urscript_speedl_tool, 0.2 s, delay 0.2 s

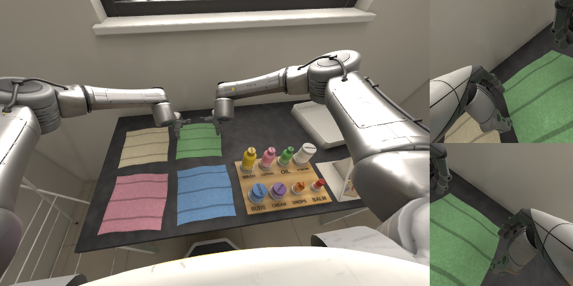R 8 605 569, 0 100 -1, -10 1 100, 58, tips 12 13 134, 25 86 136, 6 88 135, -11 89 131. L -183 610 551, 0 100 0, 9 0 -100, 59, tips 12 -13 134, 25 -87 136, 6 -88 135, -11 -89 131. Base. Head -8 52. Camera 694, 0 79 61, 100 0 0

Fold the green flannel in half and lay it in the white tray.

speedl(in_tool([0.002, 0.003, 0.097, 0.00, 0.00, 0.00]), a=5) # right
rq_move(133) # right
set_thumb([0.004, 0.016, 0.000]) # right
set_index([0.000, 0.000, 0.000]) # right
set_middle([0.000, 0.000, 0.000]) # right
set_ring([0.000, -0.005, 0.000]) # right
speedl(in_tool([-0.001, -0.002, 0.088, 0.00, 0.00, 0.00]), a=5) # left
rq_move(139) # left
set_thumb([0.000, -0.027, -0.003]) # left
set_index([0.000, 0.013, -0.002]) # left
set_middle([0.000, 0.008, -0.002]) # left
set_ring([0.000, 0.005, 0.000]) # left
set_base([0.000, 0.000, 0.00])
set_head([0.00, 0.00])
